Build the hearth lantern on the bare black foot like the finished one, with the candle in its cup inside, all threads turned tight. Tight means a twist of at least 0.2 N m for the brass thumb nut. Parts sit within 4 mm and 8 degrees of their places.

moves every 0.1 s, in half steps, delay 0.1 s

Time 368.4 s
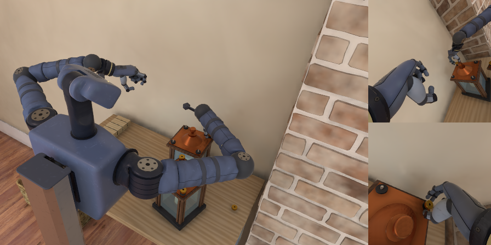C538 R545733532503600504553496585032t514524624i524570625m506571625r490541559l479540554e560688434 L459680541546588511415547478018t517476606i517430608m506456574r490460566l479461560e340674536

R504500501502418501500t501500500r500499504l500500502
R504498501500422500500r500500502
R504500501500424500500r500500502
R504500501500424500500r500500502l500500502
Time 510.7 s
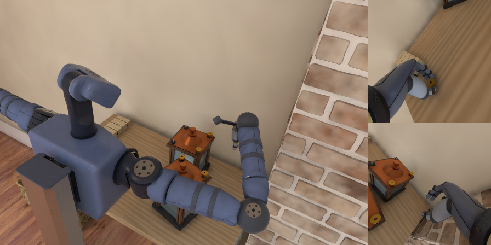C538 R563700480501600505518495598037t515521625i523572625m506573625r490540566l479539559e557677377 L392787555505600502415505448020t515471624i524436625m506437625r490460566l479461559e317686514

L500488500t502485496i499506498l501500497
L500476500r500500497
L500464500l501500497
L501454498r500500497
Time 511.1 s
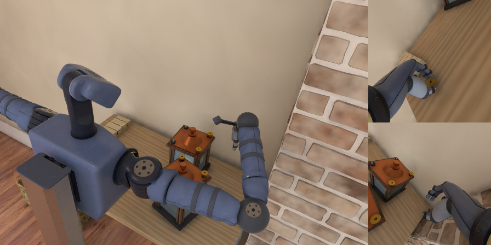C538 R563700480501600505518495598037t515521625i523572625m506573625r490540566l479539559e557677377 L392783555505600502415505448019t516470624i524436625m507437625r491460562l479461557e316685513

L500460500
L500470500r499500497l500500498
L501484498
hold
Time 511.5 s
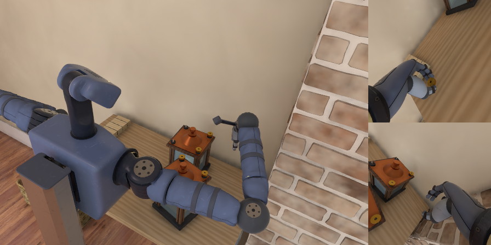C538 R563700480501600505518495598037t515521625i523572625m506573625r490540566l479539559e557677377 L392776555505600502415505448019t516470624i524436625m507437625r490460559l479461554e313682509

Lr500499498l500499498
hold
Ll501501501
hold
hold
Ll501501501
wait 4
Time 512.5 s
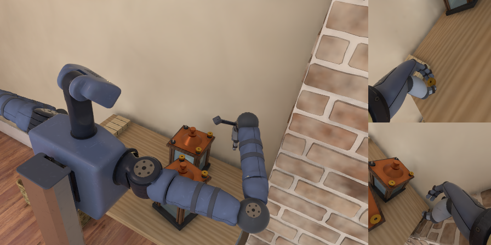C538 R563700480501600505518495598037t515521625i523572625m506573625r490540566l479539559e557677377 L392775555505600502415505448019t516470624i524436625m507437625r490459557l479462554e313682509

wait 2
L510494497500498500500
L520488493
L542480487500498500500
L560470480500496500500
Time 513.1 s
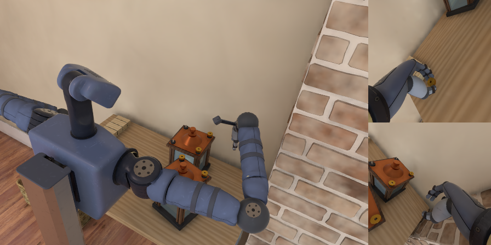C538 R563700480501600505518495598037t515521625i523572625m506573625r490540566l479539559e557677377 L396773553505600502415505447019t516470624i524436625m507437625r490459557l479462554e314682510

L576462474500496500500
L586458471502496501500
L591456471502496501500
L590454472500496500500
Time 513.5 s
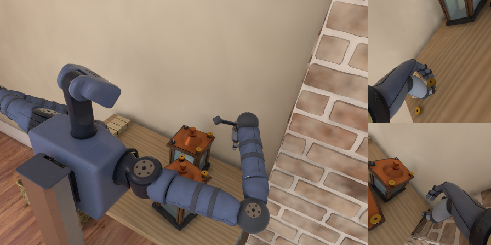C538 R563700480501600505518495598037t515521625i523572625m506573625r490540566l479539559e557677377 L412766548504600503417505445019t516470624i524436625m507437625r490459557l479462554e317685515

L589456471500494500500e551526555
L588458468500494500500e562524561
L590456469500496500500
L589456471500496500500
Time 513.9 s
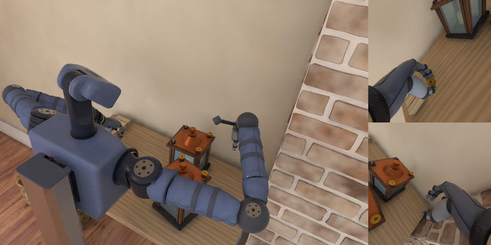C538 R563700480501600505518495598037t515521625i523572625m506573625r490540566l479539559e557677377 L431756541504600503419505442019t516470624i524436625m507437625r490459557l479462554e328691527

L589456471500496500500
L589456471500496500500
L590456469499496502500
L590456469499496502500e618500545
